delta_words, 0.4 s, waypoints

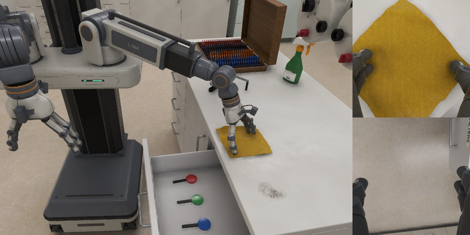R -308 430 460, 0 100 0, 100 0 4, 126, tips 0 -75 146, 12 74 147, -12 74 147. L 247 624 702, 36 91 -23, -60 4 -80, 114, tips 0 67 145, 12 -64 147, -12 -65 146. Camera 859, 1 60 80, 100 -1 0

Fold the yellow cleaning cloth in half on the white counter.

R down 1 L left 29 down 4 near 4 tipaway 1 tipright 1 open 1t500502501i500500500m500501501
